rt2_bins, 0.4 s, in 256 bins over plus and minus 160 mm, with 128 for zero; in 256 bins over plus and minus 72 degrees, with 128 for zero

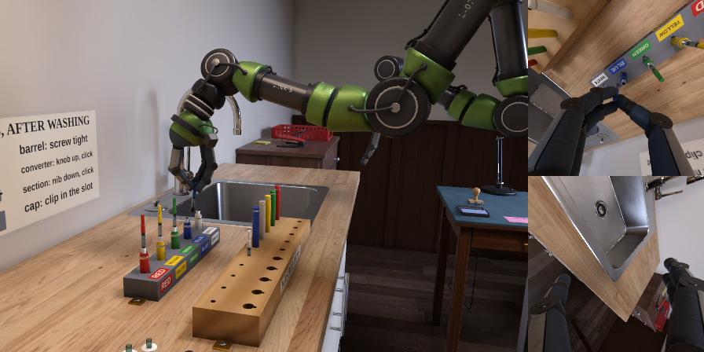R 392 -338 201, 67 -27 -70, 64 -27 72, 126, tips 0 -75 146, 12 74 147, -12 74 147. L 659 181 157, 6 -17 -98, 66 75 -8, 0, tips 0 6 144, 12 -7 147, -12 -4 145. Base. Camera 260 1032 365, 27 -94 -20, -96 -28 2

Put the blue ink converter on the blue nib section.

0 128 128 128 128 128 128 0 128 128 128 128 128 128 128 128 128 132 130 120 128 128 128 255 128 128 128 128 128 128 128 128 128 128 128 128
